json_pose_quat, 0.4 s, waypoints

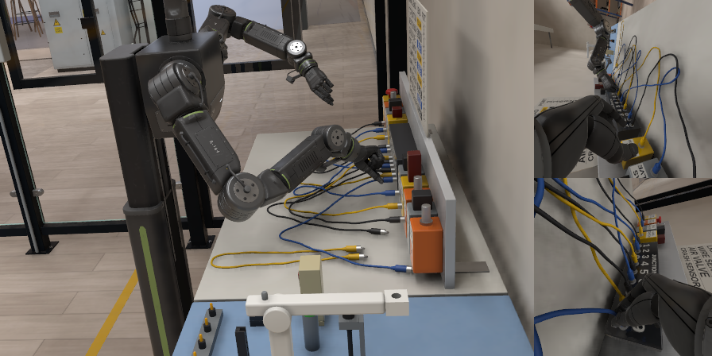R 549 -69 64, 61 -17 -77, 30 95 3, 0, tips 10 27 107, 15 39 104, 6 37 53, -8 36 47, -19 35 43. L 420 332 172, 64 -3 -76, 1 100 -3, 19, tips 13 -18 105, 13 -61 105, 6 -37 62, -8 -33 55, -18 -33 50. Base. Camera 476 -1630 721, -13 92 -38, 99 10 -10
{"right": {"position": [0.549, -0.069, 0.064], "rotation": [0.334, 0.146, 0.930, -0.038], "gripper": 0.000, "thumb": [0.010, 0.027, 0.107], "index": [0.015, 0.039, 0.104], "middle": [0.006, 0.037, 0.053], "ring": [-0.008, 0.036, 0.047], "little": [-0.019, 0.035, 0.043]}, "left": {"position": [0.420, 0.332, 0.172], "rotation": [0.343, -0.001, 0.939, -0.016], "gripper": 0.019, "thumb": [0.013, -0.018, 0.105], "index": [0.013, -0.061, 0.105], "middle": [0.006, -0.037, 0.062], "ring": [-0.008, -0.033, 0.055], "little": [-0.018, -0.033, 0.050]}, "base": [0.000, 0.000, 0.000]}

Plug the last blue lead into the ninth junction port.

{"right": {"position": [0.546, -0.074, 0.064], "rotation": [0.338, 0.011, 0.941, 0.009], "thumb": [0.014, 0.054, 0.099], "index": [0.017, 0.027, 0.098], "ring": [-0.008, 0.037, 0.046], "little": [-0.018, 0.035, 0.043]}, "left": {"position": [0.423, 0.331, 0.171], "rotation": [0.342, -0.001, 0.940, -0.015], "little": [-0.017, -0.033, 0.050]}}
